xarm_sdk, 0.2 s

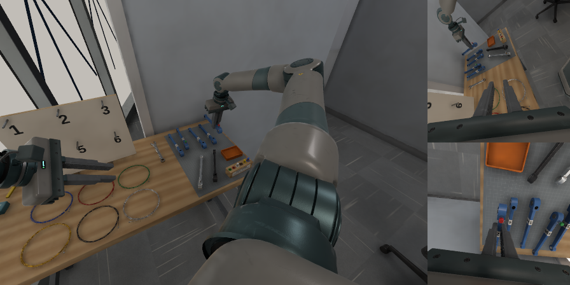R 457 -817 72, 21 -12 -97, 59 81 3, 9. L 501 -255 243, -13 -70 -70, -70 57 -44, 24. Camera 94 -81 625, 35 -69 -63, -89 -45 0
right.set_servo_cartesian([456.9, -816.9, 72.4, 178.4, 13.6, 143.4])
right.set_gripper_position(61)
left.set_servo_cartesian([500.6, -254.7, 243.0, -147.7, -34.5, -148.8])
left.set_gripper_position(158)

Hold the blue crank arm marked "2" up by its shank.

right.set_servo_cartesian([460.2, -748.5, 100.1, 173.3, 9.0, 132.9])
right.set_gripper_position(2)
left.set_servo_cartesian([483.9, -290.9, 236.5, -142.0, -43.1, -144.4])
